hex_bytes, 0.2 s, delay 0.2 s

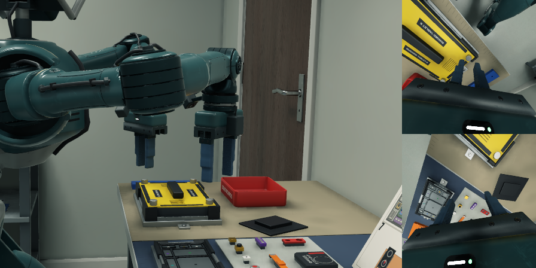R 40 237 1141, 0 100 0, 52 0 86, 70. L -127 277 1427, 1 100 2, -69 0 72, 23. Base. Camera 371, 0 14 99, 100 -3 0

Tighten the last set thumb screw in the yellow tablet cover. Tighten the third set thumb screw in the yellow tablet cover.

8008008008008008005E18017FE807800800800CA6800800800
